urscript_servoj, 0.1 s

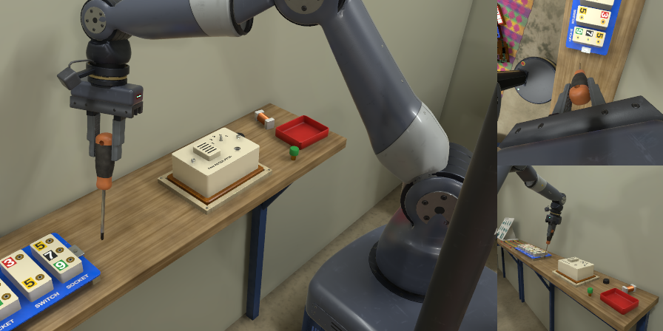R joints -31 45 58 16 79 82, 505 338 193, -15 23 -96, 81 58 1, 31. Torso joints 525. Base. Camera -242 671 720, 61 -55 -57, -64 -76 4
servoj([-0.5401, 0.7802, 1.0063, 0.2797, 1.3742, 1.4300])
rq_move(183)
set_torso([0.525])
set_base([0.000, 0.000, 0.0000])

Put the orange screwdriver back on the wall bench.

servoj([-0.5446, 0.7885, 1.0407, 0.2998, 1.3068, 1.5258])
rq_move(205)
